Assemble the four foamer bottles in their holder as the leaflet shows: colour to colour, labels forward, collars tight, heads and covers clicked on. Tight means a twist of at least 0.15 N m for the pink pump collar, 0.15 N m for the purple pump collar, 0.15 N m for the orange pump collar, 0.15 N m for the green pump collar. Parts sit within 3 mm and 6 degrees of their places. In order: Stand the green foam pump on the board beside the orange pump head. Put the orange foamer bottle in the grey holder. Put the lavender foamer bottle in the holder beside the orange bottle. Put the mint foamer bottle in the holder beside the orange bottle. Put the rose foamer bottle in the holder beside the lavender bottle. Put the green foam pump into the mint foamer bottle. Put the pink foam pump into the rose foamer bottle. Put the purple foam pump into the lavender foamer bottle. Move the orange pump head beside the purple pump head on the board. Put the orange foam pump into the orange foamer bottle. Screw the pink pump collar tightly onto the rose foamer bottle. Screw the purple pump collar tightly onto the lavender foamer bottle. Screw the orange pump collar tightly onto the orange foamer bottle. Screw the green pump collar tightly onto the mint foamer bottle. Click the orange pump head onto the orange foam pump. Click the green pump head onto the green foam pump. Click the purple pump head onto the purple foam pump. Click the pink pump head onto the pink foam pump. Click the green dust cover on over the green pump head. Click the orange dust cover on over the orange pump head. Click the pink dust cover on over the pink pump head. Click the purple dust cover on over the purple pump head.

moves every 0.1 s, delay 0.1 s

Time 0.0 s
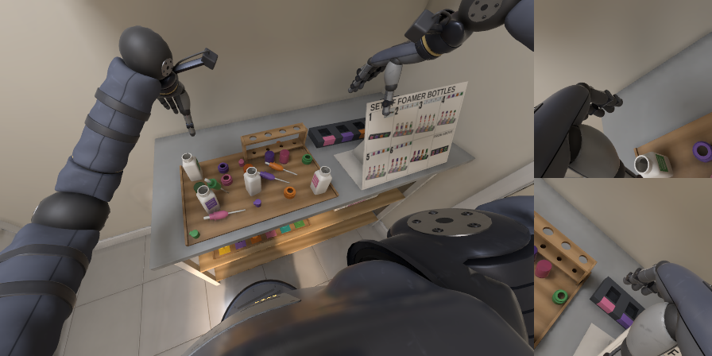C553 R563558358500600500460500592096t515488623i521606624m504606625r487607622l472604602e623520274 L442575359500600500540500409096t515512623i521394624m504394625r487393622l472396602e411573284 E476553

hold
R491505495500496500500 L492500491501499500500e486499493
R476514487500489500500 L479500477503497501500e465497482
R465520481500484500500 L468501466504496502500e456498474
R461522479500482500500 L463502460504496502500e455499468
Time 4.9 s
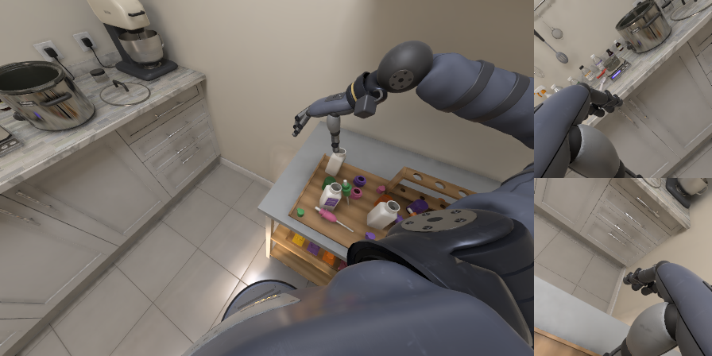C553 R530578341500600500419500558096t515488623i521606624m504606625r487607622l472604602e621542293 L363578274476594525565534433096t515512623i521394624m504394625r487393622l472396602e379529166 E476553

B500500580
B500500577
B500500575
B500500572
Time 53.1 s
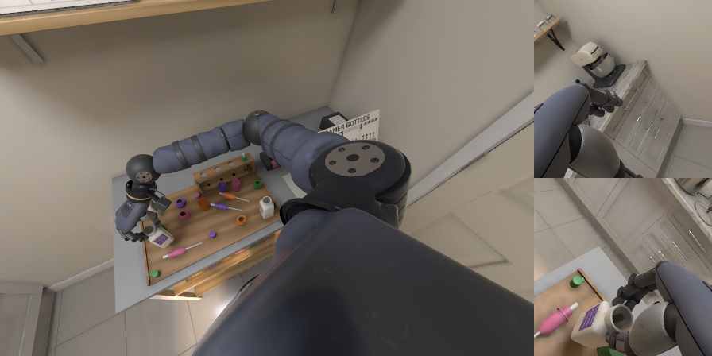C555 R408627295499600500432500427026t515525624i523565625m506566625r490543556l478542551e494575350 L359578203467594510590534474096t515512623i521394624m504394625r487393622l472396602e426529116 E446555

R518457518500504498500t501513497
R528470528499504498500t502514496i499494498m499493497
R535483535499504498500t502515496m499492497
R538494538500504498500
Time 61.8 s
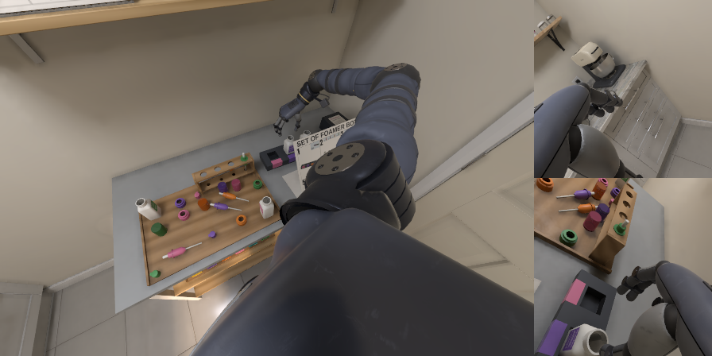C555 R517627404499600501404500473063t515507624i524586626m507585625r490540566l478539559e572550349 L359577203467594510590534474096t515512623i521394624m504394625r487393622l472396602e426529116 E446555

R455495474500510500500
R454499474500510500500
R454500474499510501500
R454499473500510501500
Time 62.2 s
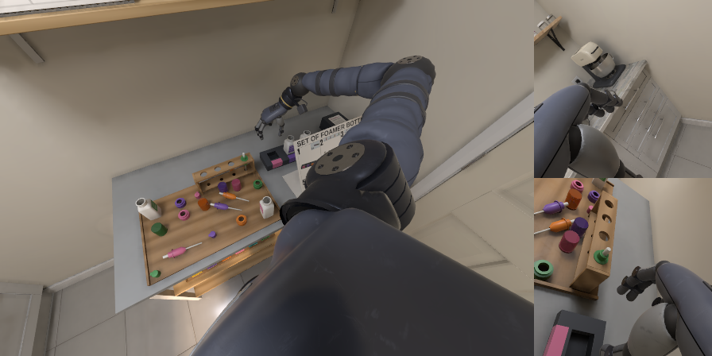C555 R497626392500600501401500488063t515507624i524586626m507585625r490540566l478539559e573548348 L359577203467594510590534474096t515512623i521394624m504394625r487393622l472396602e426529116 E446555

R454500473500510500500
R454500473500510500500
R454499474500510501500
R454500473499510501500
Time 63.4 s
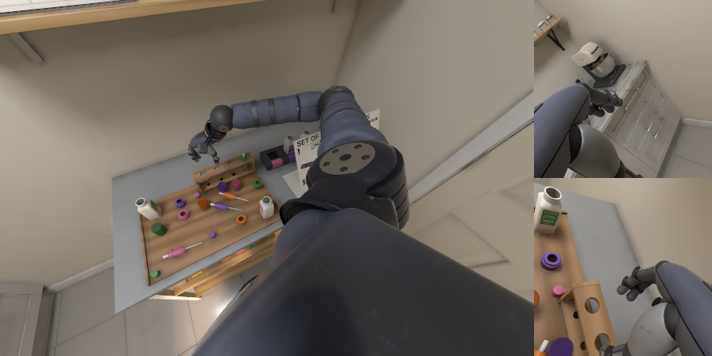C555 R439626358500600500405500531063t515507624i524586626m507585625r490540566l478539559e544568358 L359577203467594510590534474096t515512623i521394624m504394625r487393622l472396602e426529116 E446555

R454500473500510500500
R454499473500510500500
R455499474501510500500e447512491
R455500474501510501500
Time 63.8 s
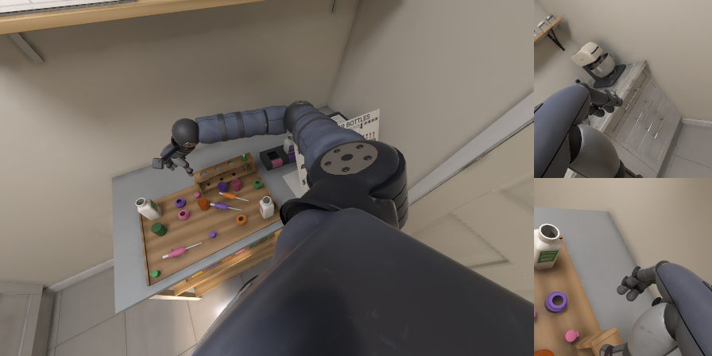C555 R416626345500600500412501547063t515507624i524586626m507585625r490540566l478539559e516579356 L359577203467594510590534474096t515512623i521394624m504394625r487393622l472396602e426529116 E446555

R455500473500510501500
R455500473500510500500
R454501473501510500500
R454504473501509500500
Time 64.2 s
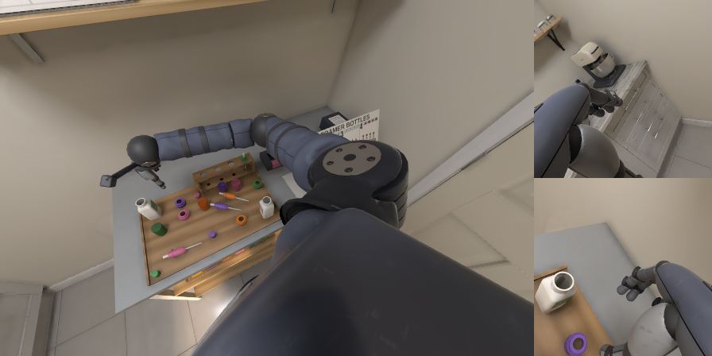C555 R395626334500600500420500560063t515507624i524586626m507585625r490540566l478539559e492583346 L359577203467594510590534474096t515512623i521394624m504394625r487393622l472396602e426529116 E446555

R461513477500508500500e458503471
R472525483500507501500e471506475
R484525491500504501500
R495513497
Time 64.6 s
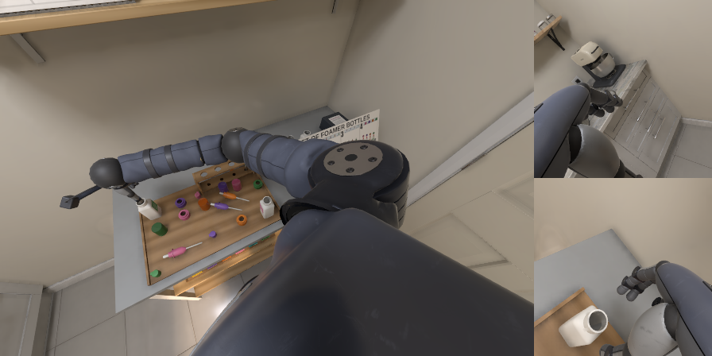C555 R382634326500600500426501568063t515507624i524586626m507585625r490540566l478539559e478585335 L359578203467594510590534474096t515512623i521394624m504394625r487393622l472396602e427529116 E446555

R500503501
hold
hold
hold
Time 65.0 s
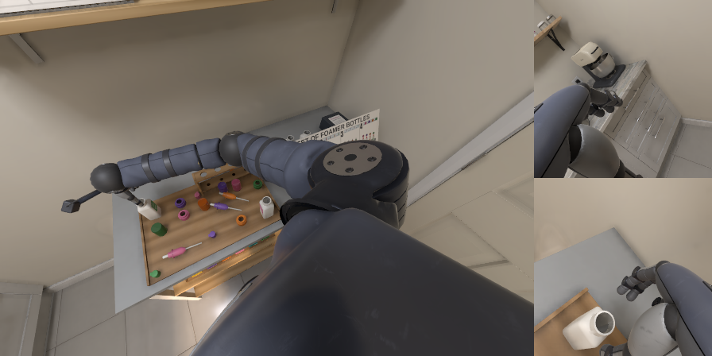C555 R382635326500600500426500567063t515507624i524586626m507585625r490540566l478539559e478586335 L359577203467594510590534474096t515512623i521394624m504394625r487393622l472396602e426529116 E446555

R500509499500501500500t500505500i500497500m500496500
R500517499t500512500i500489500m500488500
R500520499t500512500
R500518499501500500500t500511500i500489500m500488500
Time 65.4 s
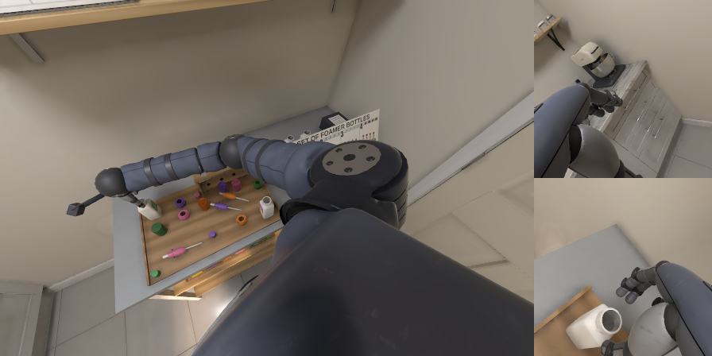C555 R382641326500600500427500568045t515517624i524577626m507576625r490540566l478539559e478588333 L359577203467594510590534474096t515512623i521394624m504394625r487393622l472396602e426529116 E446555

R501514499t500510500i500487500m500489500
R500508499t500509500i500494500m500495500
R500503500t500503500i500494500m500495500
Rt501504499i499496499m499497499
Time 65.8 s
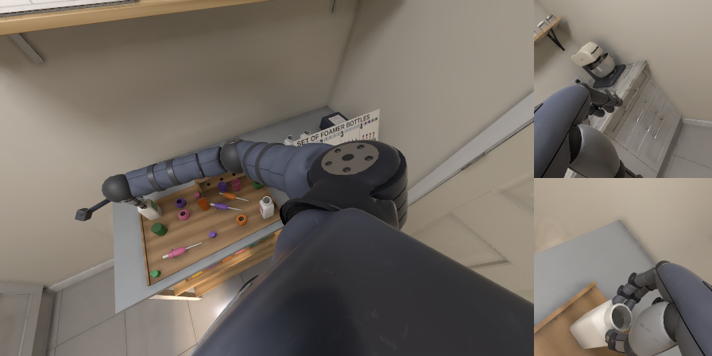C555 R382645325500600500427500568028t515525625i524568626m507568626r490540566l478539559e478590332 L359577203467594510590534474096t515512623i521394624m504394625r487393622l472396602e426529116 E446555

R500501501t502515495i499490497m499491496r500500498l501500498
Rt503526491i498487495m499487494r500500497
Rt502525492i498488496m500488495l501500497
Rt502525492i498488497m500488496r500500497
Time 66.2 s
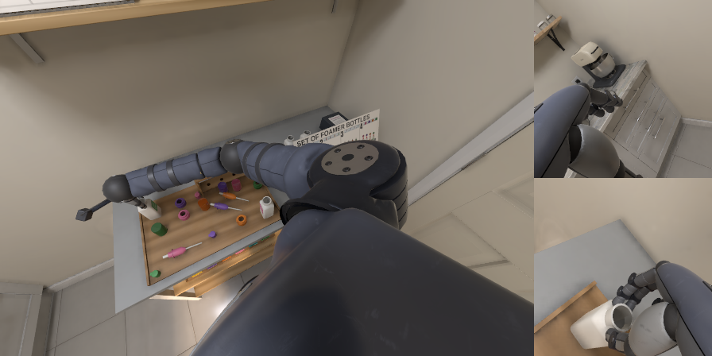C555 R382645325500600500427500568024t515526624i524565625m506566624r490540563l479539557e478590331 L359577203467594510590534474096t515512623i521394624m504394625r487393622l472396602e426529116 E446555

Ri498487497r500500497l501500497
hold
Rt501523493i499488496r500500497l500500498
Rt501520494i499490497m499490497l500500498
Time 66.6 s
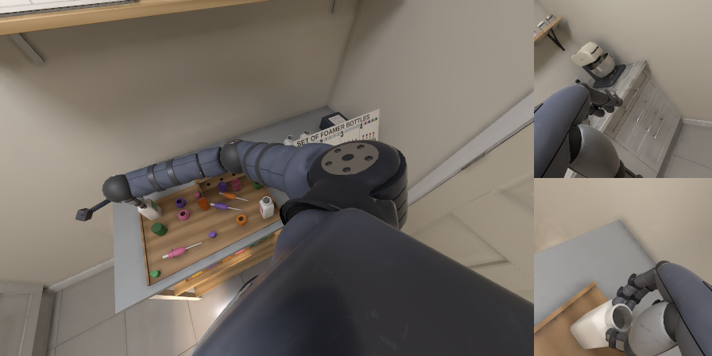C555 R382645325500600500427500568024t515526624i524565626m506566625r490540560l479539554e478590332 L359577203467594510590534474096t515512623i521394624m504394625r487393622l472396602e426529116 E446555

R500498500t501517495i499492497m499492497r500501497l500500498
R501485500t501515496i499493498m500492498l500501498
R500469500t501514496i499493498m500493497
R500455500r499501498e497481511
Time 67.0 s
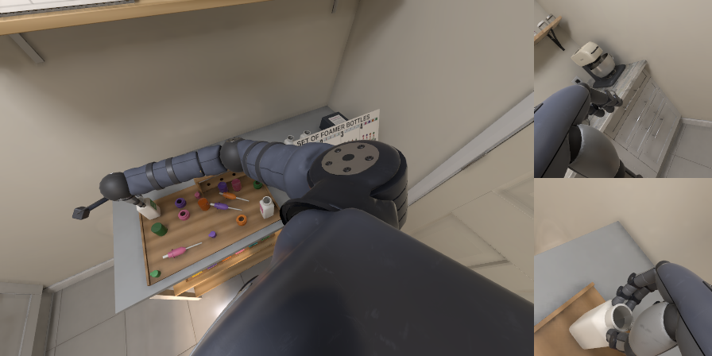C555 R382641325500600501427500568025t515526624i524565625m506566625r490541558l479540552e478589332 L359577203467594510590534474096t515512623i521394624m504394625r487393622l472396602e427529116 E446555

R500449500l500501499e496477511
R500446501500502500500t502516496i498492498m500492497r500501499e494476509
R502446501500503500500t502518495m500491497r500502499l500501499e493476507
R508448506500506499500t502519495i498491497
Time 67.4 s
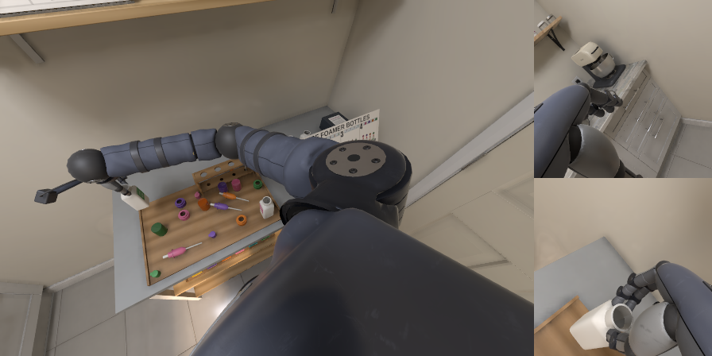C555 R382618326499600501428499570025t515526624i524565625m506566625r490542556l478541551e476580337 L359577203467594510590534474096t515512623i521394624m504394625r487393622l472396602e426529116 E446555

R516453513501509499500
R527465522501510499500
R536478529501511499500
R541491534500511499500e530496523
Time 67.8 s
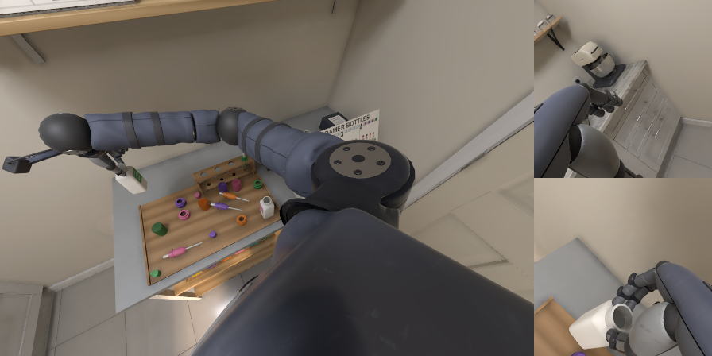C555 R393600334500600502440499580025t515526624i524565625m506566625r490543556l478541551e481572344 L359578203467594510590534474096t515512623i521394624m504394625r487393622l472396602e426529116 E446555

R543498535500510499500
R543500535501510499500
R542501534501511499500
R542500534501511499500
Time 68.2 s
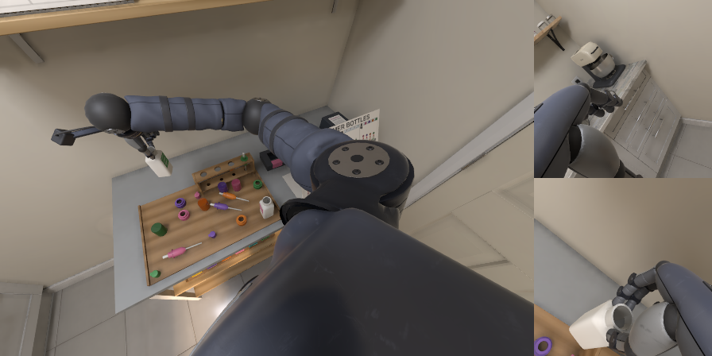C555 R412599349501600503453498588025t515526624i524565625m506566625r490543556l478541551e497572353 L359577203467594510590534474096t515512623i521394624m504394625r487393622l472396602e426529116 E446555

R543500534501510498500
R542500534500510498500e537495512
R542501534500510499500e538494510
R542500534501510499500m500490496e539495508
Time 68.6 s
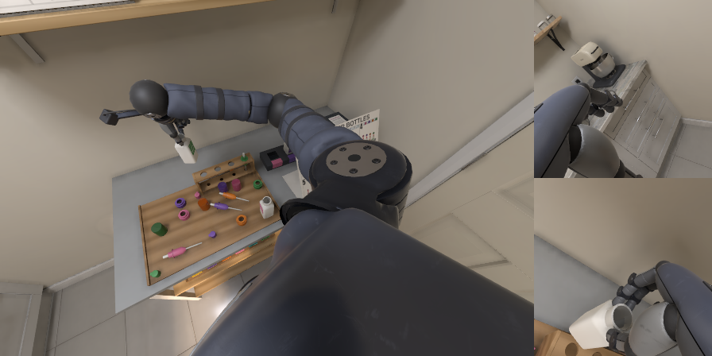C555 R431599365503600503467498595025t515526624i524565625m506566625r490543556l478541551e514571358 L359577203467594510590534474096t515512623i521394624m504394625r487393622l472396602e426529116 E446555

R543500534501511499500e538494506
R542499534500511499500e537493504
R542500534500510499500e536492502
R543500533501510498500t502520494e536490501
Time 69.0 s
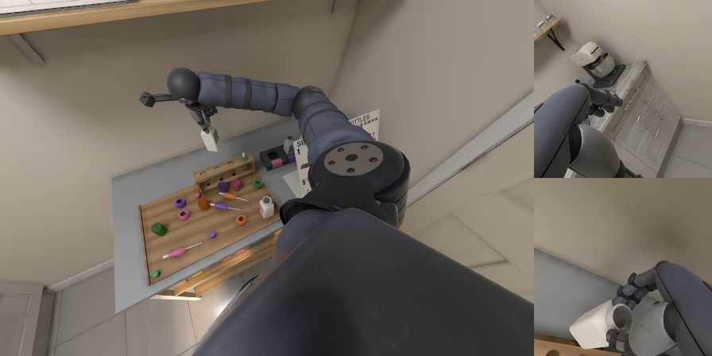C555 R449599380505600503483498599025t515526624i524565625m506566625r490543556l478541551e531568360 L359577203467594510590534474096t515512623i521394624m504394625r487393622l472396602e426529116 E446555

R544500532501511498500
R545500529500511499500
R547500527500510499500i498490497
R549499524501510499500
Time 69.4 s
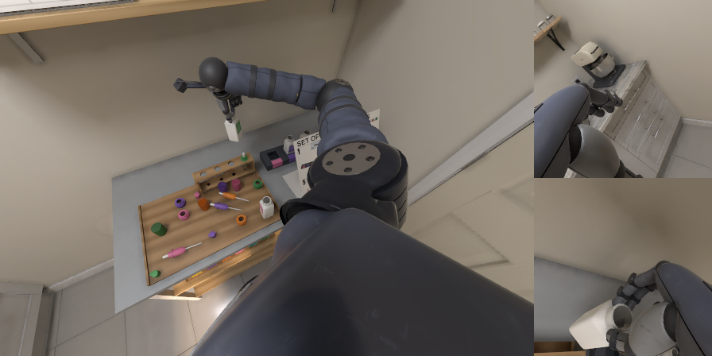C555 R467599391507600503497498600025t515526624i524565625m506566625r490543556l478541551e542565359 L359577203467594510590534474096t515512623i521394624m504394625r487393622l472396602e426529116 E446555

R550499521501510499500
R550500519500510499500
R550500519500511499500
R551499519501511498500
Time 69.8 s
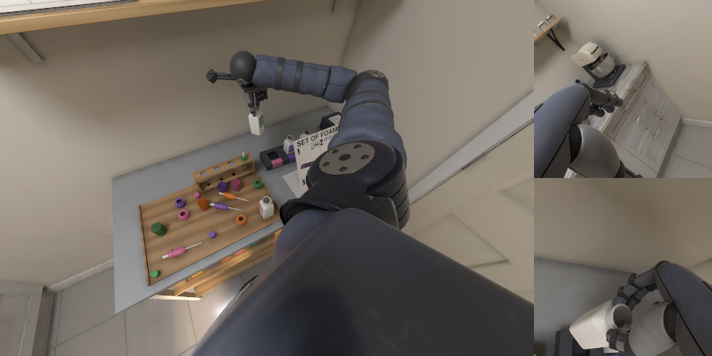C555 R492599402509600502515497599025t515526624i523565625m506566625r490543556l478541551e562556354 L359577203467594510590534474096t515512623i521394624m504394625r487393622l472396602e426529116 E446555

R551499519501510498500
R551500518500510499500
R551500518500511499500
R551500518500511499500
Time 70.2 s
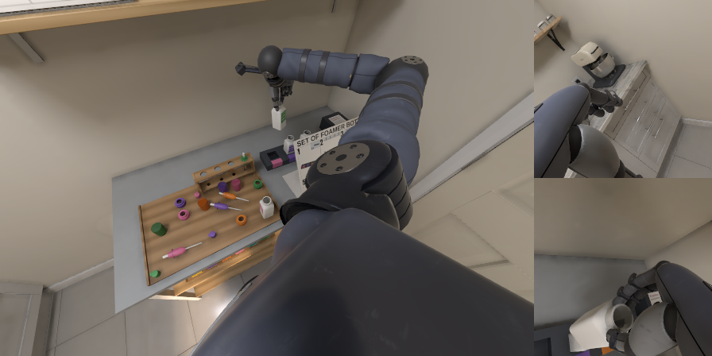C555 R515599410511599501530496595025t515526624i523565625m506566625r490543556l478541551e574546348 L359577203467594510590534474096t515512623i521394624m504394625r487393622l472396602e426529116 E446555

R551500518500510499500
R551499519500510499500
R551499519500510499500
R551500519500510499500
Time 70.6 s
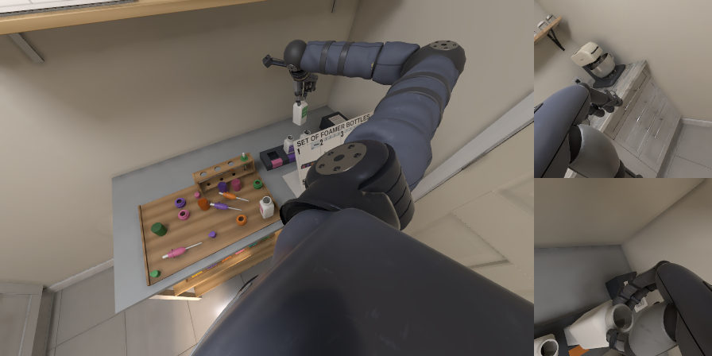C555 R537599418512599498545496589025t515526624i523565625m506566625r490543556l478541551e580538342 L359577203467594510590534474096t515512623i521394624m504394625r487393622l472396602e426529116 E446555

R550502518500511498500e507495493
R548509518500511498500e503499497
R544519517500510499500e500502500
R534533512500510499500
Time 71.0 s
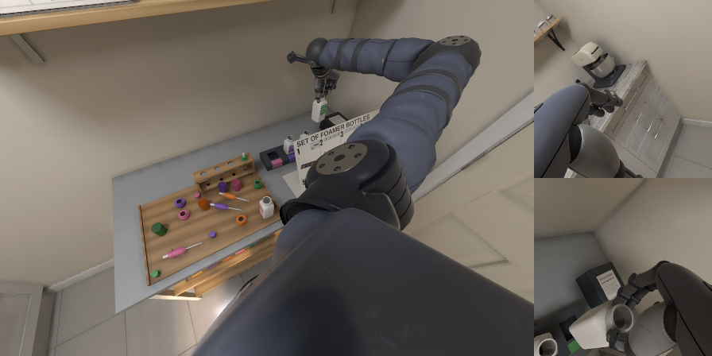C555 R559603426513599496558496581025t515526624i523565625m506566625r490543556l478541551e581538341 L359577203467594510590534474096t515512623i521394624m504394625r487393622l472396602e426529116 E446555

R520544508500510499500
R509551504501507499500
R502552501501503499500
R499546499
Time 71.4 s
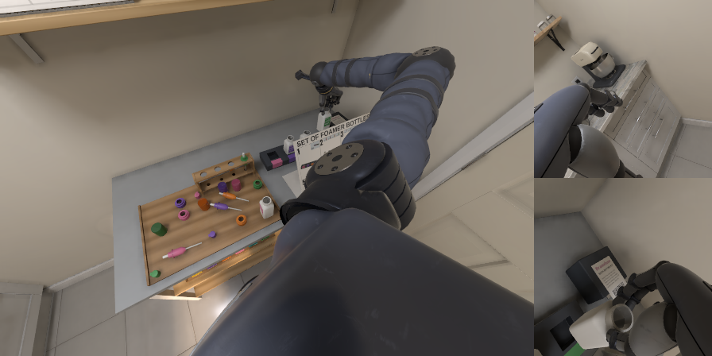C555 R565625428514599495566495575025t515526624i523565625m506566625r490543556l478541551e576545346 L359577203467594510590534474096t515512623i521394624m504394625r487393622l472396602e426529116 E446555

R499536499
R500519499
R500505500
R500500500
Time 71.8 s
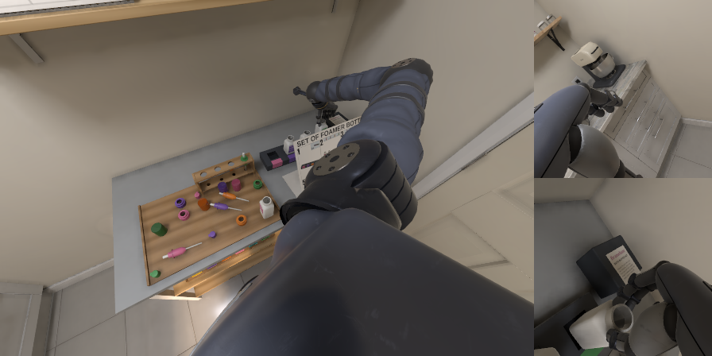C555 R565635428514599495566495575025t515526624i523565625m506566625r490543556l478541551e573549348 L359577203467594510590534474096t515512623i521394624m504394625r487393622l472396602e426529116 E446555

hold
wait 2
R500503501499503498500
R499506502499505497500
R499506502500503498500
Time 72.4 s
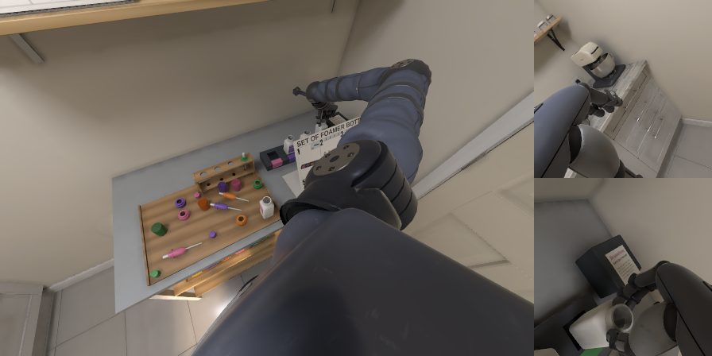C555 R564636428515599494568494573025t515526624i523565625m506566625r490543556l478541551e571551349 L359577203467594510590534474096t515512623i521394624m504394625r487393622l472396602e426529116 E446555

R500505501
R500504500
hold
R497501501
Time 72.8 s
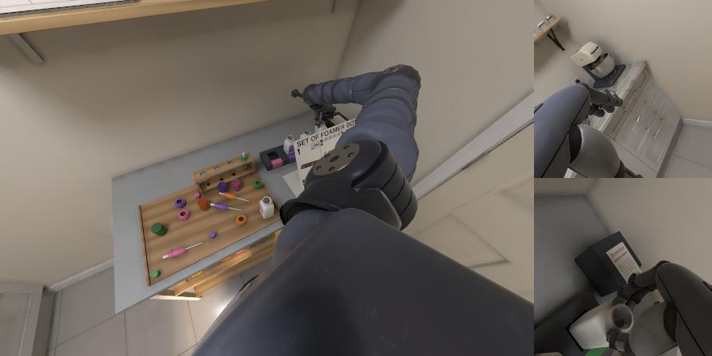C555 R564638428517598494570493572025t515526624i523565625m506566625r490543556l478541551e571553349 L359577203467594510590534474096t515512623i521394624m504394625r487393622l472396602e426529116 E446555

R495501502
R496501502
R499501501
R501503499500500501500
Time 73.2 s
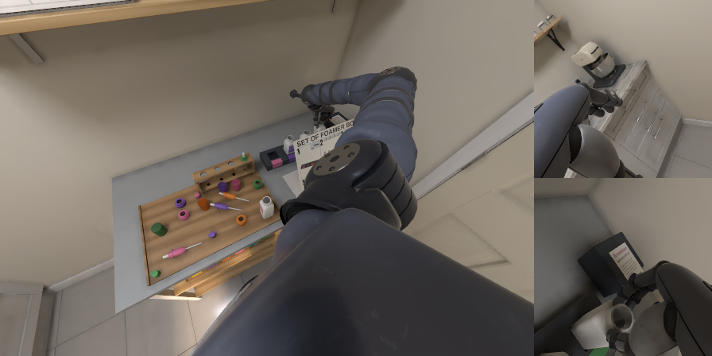C555 R563638429517598494569493572025t515526624i523565625m506566625r490543556l478541551e570554350 L359577203467594510590534474096t515512623i521394624m504394625r487393622l472396602e426529116 E446555

R503504498501500503500
hold
R501500499
hold
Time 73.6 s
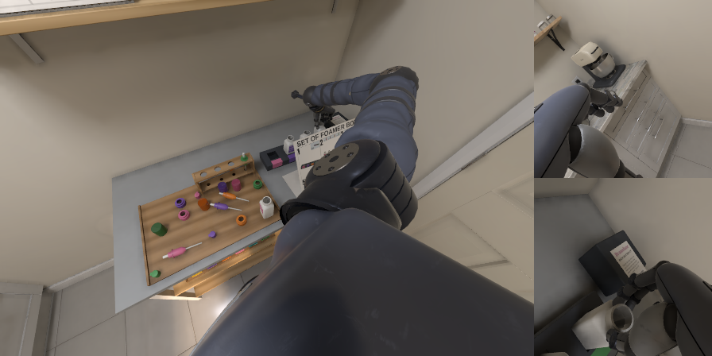C555 R564639429514599494570494571025t515526624i523565625m506566625r490543556l478541551e570553350 L359577203467594510590534474096t515512623i521394624m504394625r487393622l472396602e426529116 E446555

hold
R503503499501500503500
R507506497502500506500
R509507496503500507500
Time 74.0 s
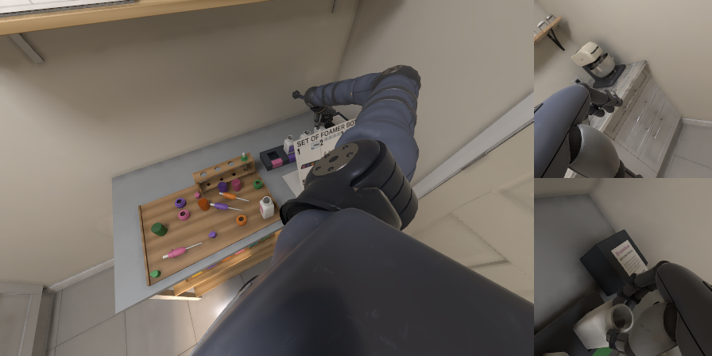C555 R565641428510599496570496571025t515526624i523565625m506566625r490543556l478541551e572552349 L359577203467594510590534474096t515512623i521394624m504394625r487393622l472396602e426529116 E446555

R508507497502500506500
R505507498501500504500
R503505499501500502500
R501503499
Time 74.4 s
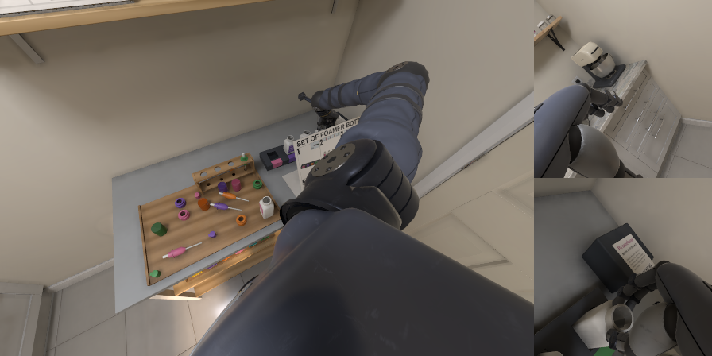C555 R567644427503600499570499571025t515526624i523565625m506566625r490543556l478541551e573550348 L359577203467594510590534474096t515512623i521394624m504394625r487393622l472396602e426529116 E446555

hold
hold
hold
hold
hold
